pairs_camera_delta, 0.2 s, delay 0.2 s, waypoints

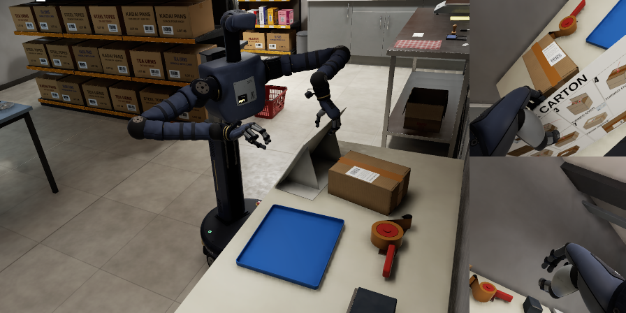R 113 -49 1467, 73 64 -24, 32 -63 -71, 18, tips 16 30 124, 24 63 126, 6 63 125, -10 40 66, -21 39 60. L 401 -124 1759, -15 74 65, -75 -51 41, 51, tips 15 -14 124, 21 -81 126, 4 -77 126, -13 -78 122, -28 -79 110. Base. Camera 1786, -9 -87 -49

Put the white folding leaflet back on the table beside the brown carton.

R: position x=+0 y=+0 z=+0 grip=+1 thumb thumb_x=+0 thumb_y=+0 thumb_z=+0 index index_x=+0 index_y=-1 index_z=-1 middle middle_x=+0 middle_y=-1 middle_z=-1 ring ring_x=+0 ring_y=+0 ring_z=+0 little little_x=-1 little_y=+1 little_z=+0 | L: position x=+0 y=-1 z=-1 grip=-1 thumb thumb_x=+0 thumb_y=+0 thumb_z=+0 index index_x=+0 index_y=+2 index_z=+0 middle middle_x=+0 middle_y=-2 middle_z=+0 ring ring_x=+0 ring_y=-2 ring_z=+0 little little_x=+0 little_y=-3 little_z=-1 | base forward=+0 left=+0 turn_left=+0.0
